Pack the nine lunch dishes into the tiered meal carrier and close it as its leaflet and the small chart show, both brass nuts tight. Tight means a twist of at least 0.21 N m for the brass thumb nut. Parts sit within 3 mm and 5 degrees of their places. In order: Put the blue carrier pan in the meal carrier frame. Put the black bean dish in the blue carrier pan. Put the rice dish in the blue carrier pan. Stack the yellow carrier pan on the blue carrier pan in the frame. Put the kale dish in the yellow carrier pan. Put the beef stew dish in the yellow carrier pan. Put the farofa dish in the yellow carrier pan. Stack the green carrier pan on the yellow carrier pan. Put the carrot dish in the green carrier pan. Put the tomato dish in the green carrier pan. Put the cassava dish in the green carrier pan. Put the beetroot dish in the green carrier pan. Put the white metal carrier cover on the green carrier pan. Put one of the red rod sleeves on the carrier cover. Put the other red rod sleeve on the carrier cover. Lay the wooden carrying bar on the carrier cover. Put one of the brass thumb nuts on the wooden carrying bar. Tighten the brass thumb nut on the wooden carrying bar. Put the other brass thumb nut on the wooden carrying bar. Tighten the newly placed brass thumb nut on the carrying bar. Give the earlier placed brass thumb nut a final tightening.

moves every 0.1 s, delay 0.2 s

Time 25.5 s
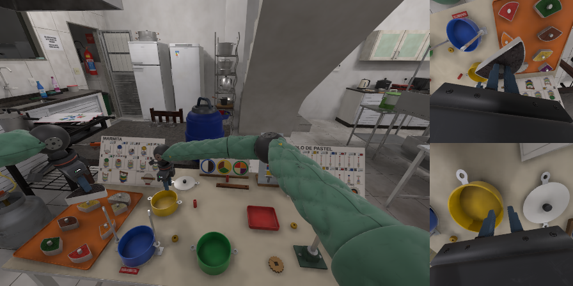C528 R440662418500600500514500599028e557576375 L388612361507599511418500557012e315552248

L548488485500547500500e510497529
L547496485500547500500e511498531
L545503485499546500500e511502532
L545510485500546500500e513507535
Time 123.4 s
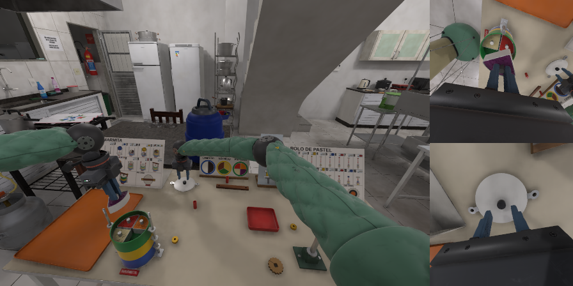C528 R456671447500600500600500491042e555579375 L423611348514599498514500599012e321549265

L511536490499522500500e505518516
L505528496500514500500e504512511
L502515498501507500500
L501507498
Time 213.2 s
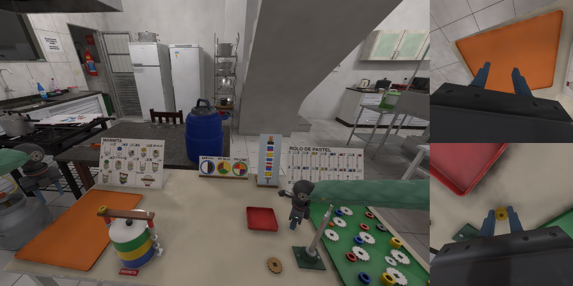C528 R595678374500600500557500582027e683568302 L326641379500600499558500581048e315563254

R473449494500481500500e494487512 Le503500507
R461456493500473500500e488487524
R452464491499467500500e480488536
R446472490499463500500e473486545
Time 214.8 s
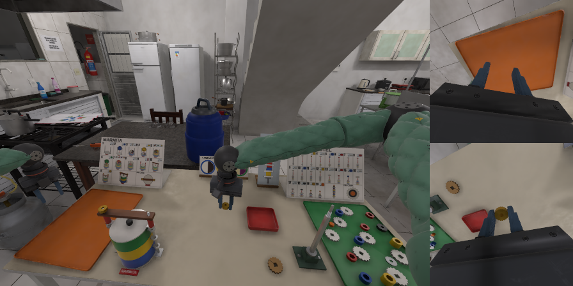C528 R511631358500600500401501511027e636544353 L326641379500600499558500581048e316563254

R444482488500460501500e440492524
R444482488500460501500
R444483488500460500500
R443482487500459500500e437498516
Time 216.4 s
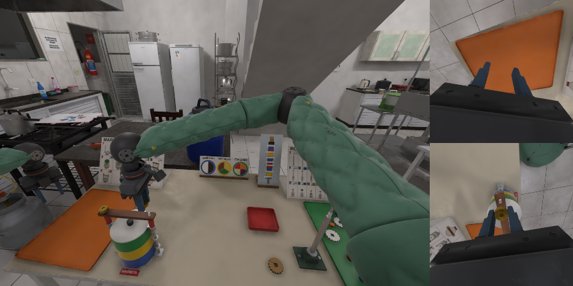C528 R445615345500600499496499400027e566537373 L327641379500600500558500581048e316562254

hold
hold
R503498499
hold
hold
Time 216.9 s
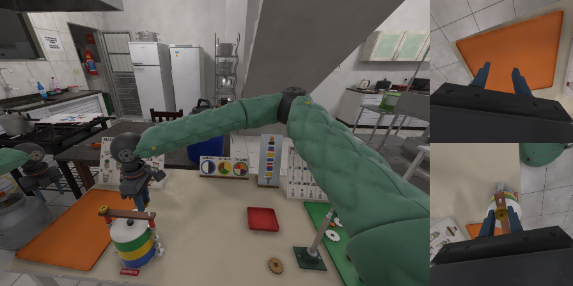C528 R445615345500600499496499400027e566537373 L327641379500600500558500581048e316562254

hold
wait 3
R503502499
R505506499
R506511499
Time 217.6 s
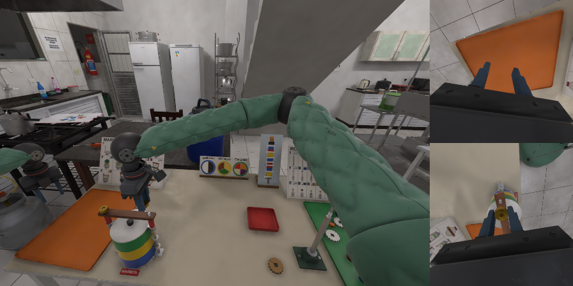C528 R445615345501600499496499400027e567537373 L327641379500600500558500581048e316562254

R506514499
R505512499
R503507499
R502503499
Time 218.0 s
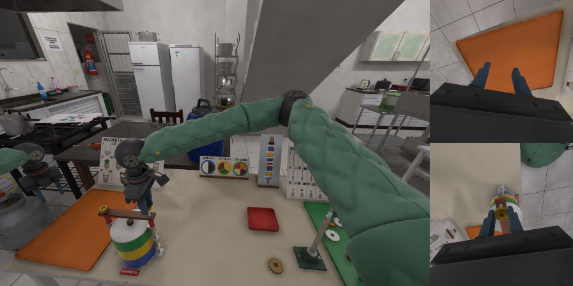C528 R447621345500600499496499400027e568541374 L327641379500600500558500581048e316562254

R502502499
R501500500
R500500500
R500500499
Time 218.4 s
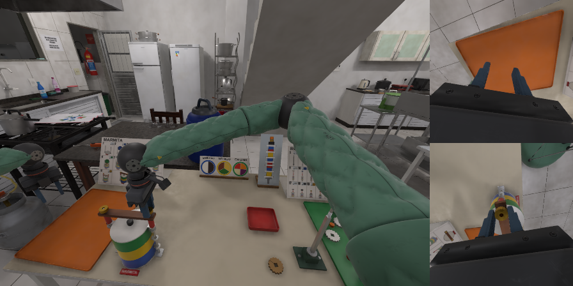C528 R448623345500600499496499400027e568542374 L327641379500600500558500581048e316562254

R501500498
R502499498501500501500
R503499499
R502499499
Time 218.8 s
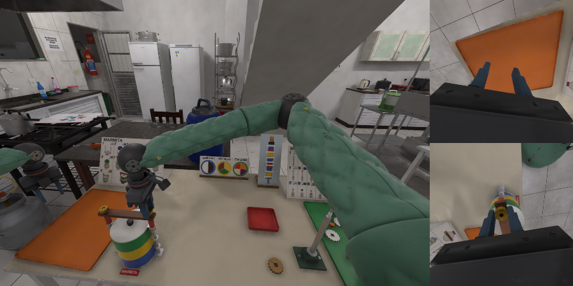C528 R447624345500600500496500400027e568542374 L327641379500600499558500581048e316562254

R501501499
hold
hold
hold
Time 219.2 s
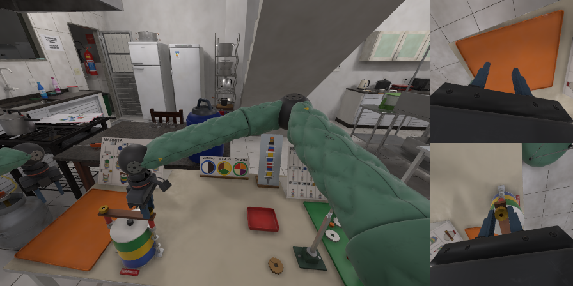C528 R448624345500600500496500400027e568542374 L327641379500600500558500581048e316562254

R501499499
R501501499
R501502499
R501501499500503500500
R501501499500516500500e494500500
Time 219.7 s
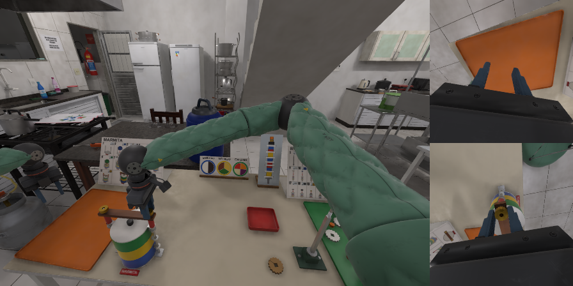C528 R448625345500600500496500400027e568543374 L327641379500600500558500581048e316562254

R501501499500530500500
R501501498500543500500
R501501498500551500500e494499500
R501501498499552500500
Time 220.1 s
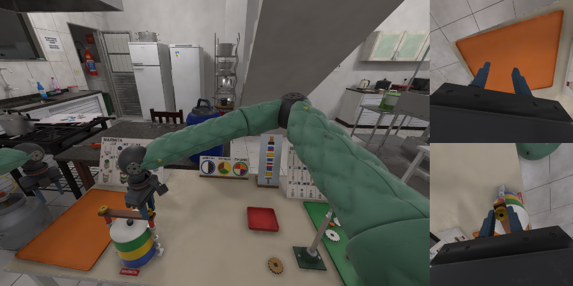C528 R447625345500600500464500407027e567541374 L327641379500600500558500581048e316562254

R501501498500553500500e495498500
R501501498500553500500
R500501498500555500500e492495499
R500501499500554500500
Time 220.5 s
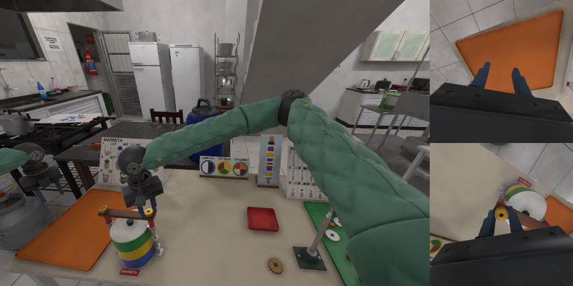C528 R447625345500600500413500451027e566538373 L327641379500600499558500581048e316562254

R500501499500553500500
R500501499500554500500e495497500
R500501499500554501500
R500501499500553501500e495495499
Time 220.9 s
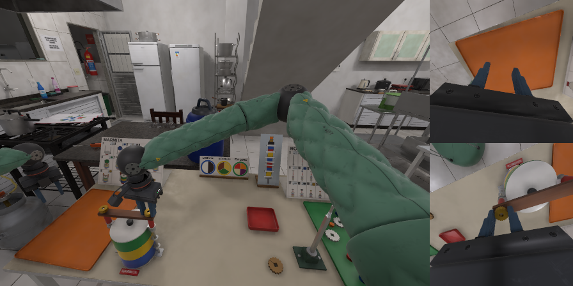C528 R447625345501600500405501530027e565535373 L327641379500600500558500581048e316562254

R500501499500554500500
R500501499500553500500
R500501499500553500500e492493498
R500501500500553500500
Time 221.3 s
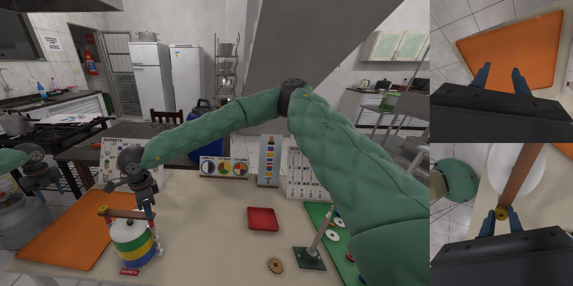C528 R447625345501600500466500594027e564530371 L327641379500600500558500581048e316562254

R501501500501554500500
R501500500501554500500e493493498
R501500500500554501500
R501500500500554501500e493492497
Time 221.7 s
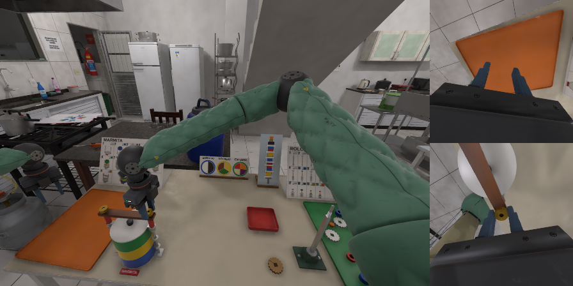C528 R447625345501600500536500593027e562525370 L327641379500600500558500581048e316563254

R501500500501555500500
R501500499501557500500e489488495
R501500499500557500500
R501500499500556500500e489488495
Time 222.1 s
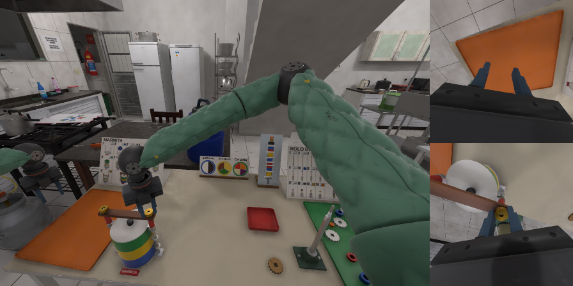C528 R447625345500600500592500538027e561519368 L327641379500600500558500581048e316562254

R502500499500557500500
R501500499500555500500e486486493
R501500499500547500500
R501500499500537500500
